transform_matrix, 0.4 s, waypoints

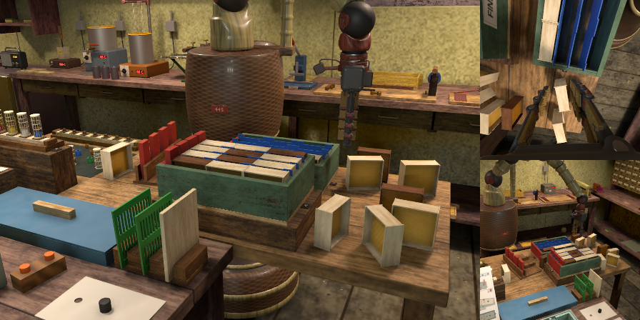R 523 451 884, 0 -1 -100, -100 -8 0, 46. Base. Camera 1604 481 1211, -90 -26 -35, -27 96 -2
matrix: 0.076 -0.997 0.000 0.523 -0.997 -0.076 -0.011 0.451 0.011 0.001 -1.000 0.884; gripper: 0.046
base: 0.000 0.000 0.000

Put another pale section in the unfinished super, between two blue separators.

matrix: 0.210 -0.978 0.004 0.521 -0.978 -0.210 -0.004 0.618 0.005 -0.003 -1.000 0.868
